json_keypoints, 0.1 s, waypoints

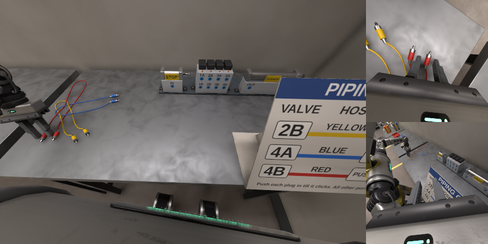R 255 -335 402, 30 83 -47, 94 -34 0, 28. L 271 551 15, -31 -13 -94, -37 93 0, 31. Base. Head 8 53. Camera 113 10 400, 59 8 -80, 14 -99 0
{"right": {"points": [218.7, -434.8, 458.0, 232.4, -326.8, 402.1, 277.6, -343.2, 402.2]}, "left": {"points": [308.2, 566.8, 127.6, 261.1, 574.9, 14.7, 279.9, 527.7, 14.9]}, "base": [0.0, 0.0, 0.000], "head": [0.142, 0.931]}

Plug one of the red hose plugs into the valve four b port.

{"right": {"points": [218.9, -434.5, 457.8, 232.5, -326.5, 401.8, 277.8, -342.9, 401.9]}, "left": {"points": [308.6, 567.2, 128.1, 261.5, 575.2, 15.1, 280.3, 528.1, 15.3]}, "base": [-0.1, 0.0, 0.000], "head": [0.135, 0.919]}
